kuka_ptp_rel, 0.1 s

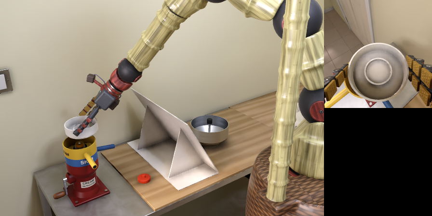R joints -35 24 33 82 90 19 70, 618 519 1051, 32 61 -72, 89 -46 0, 114. Torso joints 323. Camera -569 737 1656, 82 -37 -43, -43 -90 -3

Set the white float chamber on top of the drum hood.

PTP_REL {A1 -0.73, A2 1.36, A3 -0.67, A4 -1.03, A5 -0.54, A6 -0.26, A7 0.60}
GRIP(108.6)
